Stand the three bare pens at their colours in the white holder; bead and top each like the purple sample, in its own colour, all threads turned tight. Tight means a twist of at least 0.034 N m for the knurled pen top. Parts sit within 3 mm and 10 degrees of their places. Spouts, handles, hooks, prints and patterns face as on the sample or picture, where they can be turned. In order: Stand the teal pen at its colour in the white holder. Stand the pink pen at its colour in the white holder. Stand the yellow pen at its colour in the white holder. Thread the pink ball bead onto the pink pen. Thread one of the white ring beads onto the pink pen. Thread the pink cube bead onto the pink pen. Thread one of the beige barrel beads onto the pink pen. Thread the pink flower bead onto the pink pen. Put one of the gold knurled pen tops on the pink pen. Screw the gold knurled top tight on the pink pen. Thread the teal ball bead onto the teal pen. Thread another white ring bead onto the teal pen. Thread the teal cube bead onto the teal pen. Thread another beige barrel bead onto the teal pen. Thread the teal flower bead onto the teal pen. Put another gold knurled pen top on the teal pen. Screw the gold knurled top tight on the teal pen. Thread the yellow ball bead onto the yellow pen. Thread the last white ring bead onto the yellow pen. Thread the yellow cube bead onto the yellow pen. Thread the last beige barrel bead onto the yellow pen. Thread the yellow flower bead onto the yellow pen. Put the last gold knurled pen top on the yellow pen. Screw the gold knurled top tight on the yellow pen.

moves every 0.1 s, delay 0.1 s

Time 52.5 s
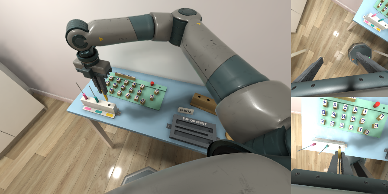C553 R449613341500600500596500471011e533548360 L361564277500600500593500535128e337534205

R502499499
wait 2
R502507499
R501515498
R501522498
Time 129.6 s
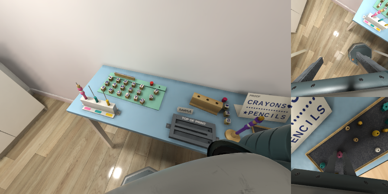C553 R667649296500600500552500414021e651564214 L360564277500600500594500535128e336534206

R452443523500497500500e508480514
R443444527500495500500e510483523
R438446529499494501500e513485531
R437447529499493501500e514487539
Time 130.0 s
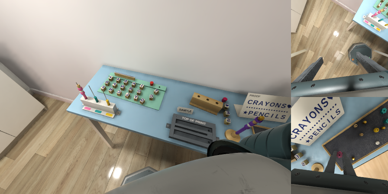C553 R652630303501600501555500416021e655558220 L360564277500600500593500535128e336534206

R437448529499492501500 Le500503501
R436448529500492501500e515487552
R435449529500492501500e514483560
R433451529500492501500e511473567 Le500500499
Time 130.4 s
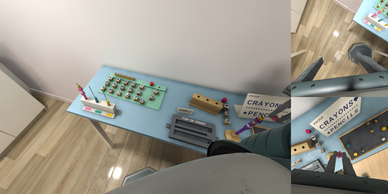C553 R631612313501600500562500421021e659553236 L360564277500600500593500536128e336534206

R431454530500492501500
R427462530500492501500
R424467530500493501500
R422474530500493501500
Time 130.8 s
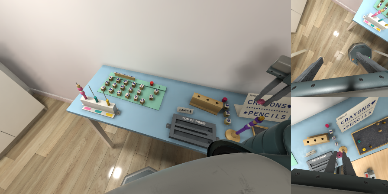C553 R609598323501600500568500427021e661547263 L360564277500600500593500535128e336534205

R420481529500493501500
R418488526500492501500
R416493522500492501500
R414496517500492501500e450501604
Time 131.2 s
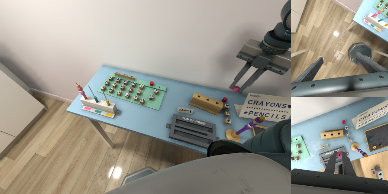C553 R582592332501600500574500433021e652547298 L360564277500600500593500535128e336534205

R413498513500492501500e441499599
R413499511500492501500e433497593
R413499510500493501500e425496586
R413499509500493501500e419496578
